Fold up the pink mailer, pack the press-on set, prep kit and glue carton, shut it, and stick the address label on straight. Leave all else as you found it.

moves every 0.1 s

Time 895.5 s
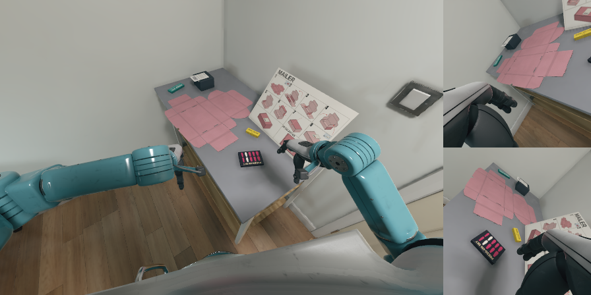C552 R556615322500600500480500598096t515488623i521606624m504606625e601602249 L467615317500600500520500402096t515512623i521394624m504394625e400573274

Lm500501500
R487504505501498500500t500505501i500495501m500495500 L495507511501504500500t500496501i500505501m500505500
R468510512502495500500 L487519528504510500500t500499500i500503501m500501500
R454513517502493501500t500504501i500495501m500495500 L481527540505514500500t500501500i500498500m500498500
R449514518503492501500t500504501m500499500 L479529543506516500500
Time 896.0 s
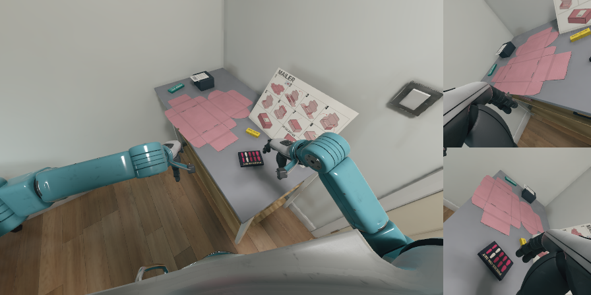C552 R542619327499600502473498596092t515493624i521600626m504601625e594605255 L461623329500600505505505400096t515511623i521395625m504395625e397573271

R450514518503492501500t500503501i500499500m500501500 L480529543506517500500e490497493
R451514517503492501500t500498500i500503500m500503500 L481529542506516500500e495497497
R450514518503492502500t500494499i500506499m500505500 L485521532505512499500e498498499
R450515518503492502500t500494498i500505499 L492509515503506499500
R451515518503492502500t500496499i500503499 L498501504
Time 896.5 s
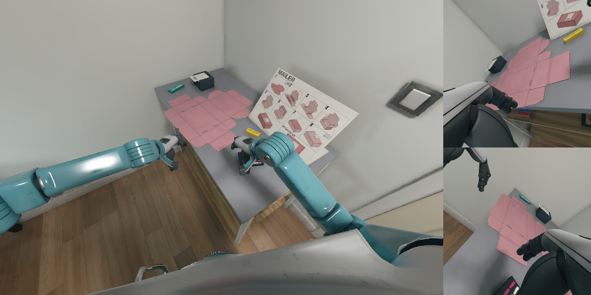C552 R515627337497600507459493591096t515490623i521605624m504606625e578609265 L454633344502599512485512402096t515512623i521396625m504394625e394572269

R451514517503492501500 L500500500501500500500
R451514518503492501500
R450514518503492502500e479492526
R464511513502494502500e491490525
R485506506 L501500500
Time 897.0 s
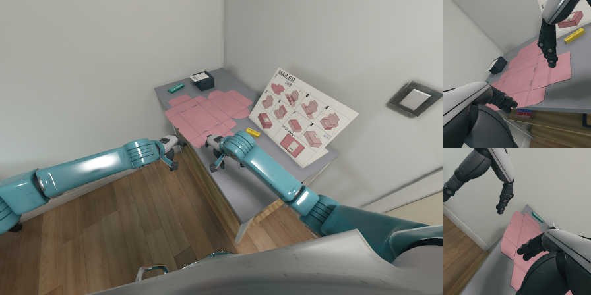C552 R493633345495599510448488585096t515488623i521606624m504606625e565607277 L454634344502599512485512402096t515512623i521396625m504394625e394572269

hold
R500500500
hold
hold
B502503497
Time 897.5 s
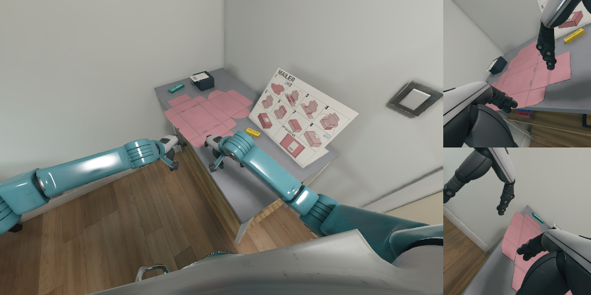C552 R492634345494599510448488585096t515488623i521606624m504606625e565607277 L454633344502599512485512402096t515512623i521396625m504394625e394572269

B505508492
B508514487
B512520483
B515526478
B518530474
